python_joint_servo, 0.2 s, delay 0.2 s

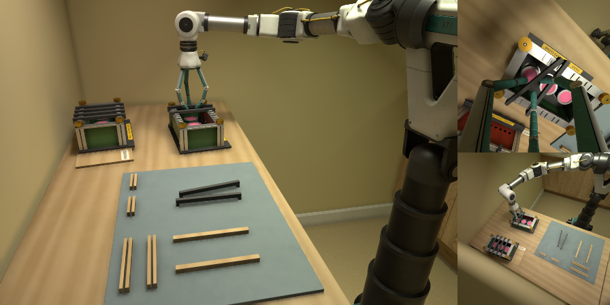R joints 44 77 -36 63 -103 93 68, 466 -660 106, 0 0 -100, -6 100 0, 30, tips 0 -22 200, 18 11 199, -19 11 199. Torso joints 420. Base. Camera 683 558 521, -26 -86 -44, -96 28 1
arm.servo_j([0.769, 1.339, -0.626, 1.106, -1.797, 1.620, 1.185])
arm.gripper.move(0.030)
arm.move_thumb(0.000, -0.022, 0.200)
arm.move_index(0.018, 0.011, 0.199)
arm.move_middle(-0.019, 0.011, 0.199)
torso.move(0.420)
base.move(0.000, 0.000, 0.000)

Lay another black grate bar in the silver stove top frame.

arm.servo_j([0.813, 1.299, -0.626, 1.066, -1.856, 1.666, 1.490])
arm.gripper.move(0.029)
arm.move_thumb(0.000, -0.020, 0.200)
arm.move_index(0.017, 0.010, 0.199)
arm.move_middle(-0.018, 0.010, 0.199)
